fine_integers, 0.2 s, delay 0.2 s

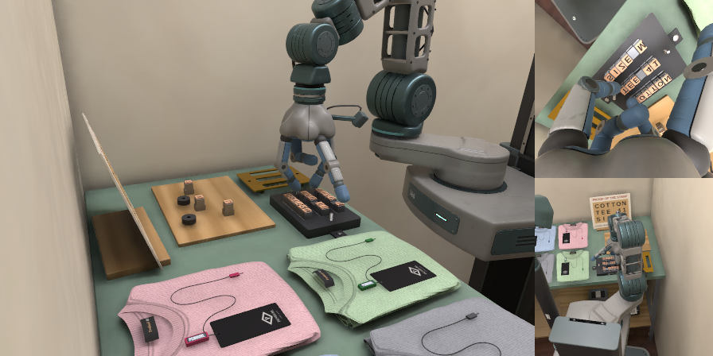R 436 10 57, -1 2 -100, 96 26 0, 22, tips 0 -21 157, 126 0 136, 0 20 157, 23 0 98. Base. Camera 650 702 353, -18 -91 -37, -98 19 2
43552,1045,5684,-18959,-24804,-255,2154,0,-2094,15712,12623,0,13577,0,1960,15725,2337,0,9798,0,0,0

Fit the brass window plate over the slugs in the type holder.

45595,-412,7678,-16483,-26736,-62,2185,0,-2110,15702,12627,0,13572,0,1963,15690,2331,0,9789,1,1,-3
